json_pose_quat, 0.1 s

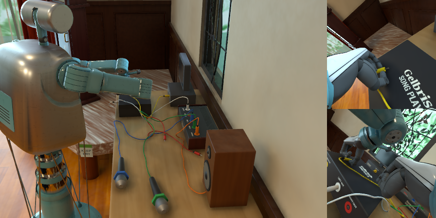R 493 -24 130, 53 4 -84, 83 -20 52, 0, tips 21 44 81, 18 48 125, 6 44 74. L 606 100 77, 11 -8 -99, -57 -82 0, 4, tips 18 -32 105, 19 -59 106, 6 -43 71. Base. Camera -547 -1258 862, 65 61 -46, 68 -73 1
{"right": {"position": [0.493, -0.024, 0.130], "rotation": [0.163, 0.739, 0.613, 0.226], "gripper": 0.000, "thumb": [0.021, 0.044, 0.081], "index": [0.018, 0.048, 0.125], "middle": [0.006, 0.044, 0.074]}, "left": {"position": [0.606, 0.100, 0.077], "rotation": [0.020, 0.952, -0.298, 0.066], "gripper": 0.004, "thumb": [0.018, -0.032, 0.105], "index": [0.019, -0.059, 0.106], "middle": [0.006, -0.043, 0.071]}, "base": [0.000, 0.000, 0.000]}

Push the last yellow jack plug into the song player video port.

{"right": {"index": [0.017, 0.047, 0.125]}, "left": {"gripper": 0.008, "thumb": [0.018, -0.030, 0.107], "index": [0.018, -0.064, 0.108], "middle": [0.006, -0.043, 0.073]}}
